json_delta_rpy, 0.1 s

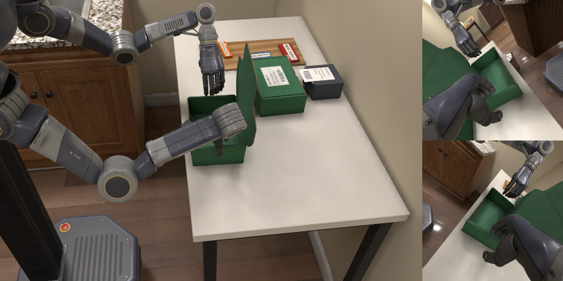R 577 -100 108, 0 0 -100, 4 100 0, 45, tips 15 17 125, 21 77 125, 4 77 125, -13 77 122, -28 80 109. L 577 191 106, 0 0 -100, -2 100 0, 45, tips 15 -17 125, 21 -77 125, 4 -77 125, -12 -78 121, -28 -79 109. Base. Camera 456 -930 973, 9 70 -71, 99 -12 0

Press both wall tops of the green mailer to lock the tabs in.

{"right": {"position": {"x": -3.6, "y": 1.2, "z": -5.1}, "rotation": {"roll": 0.0, "pitch": 0.0, "yaw": -0.4}}, "left": {"position": {"x": -0.3, "y": 1.6, "z": -5.4}, "rotation": {"roll": 0.0, "pitch": 0.0, "yaw": -0.6}}}
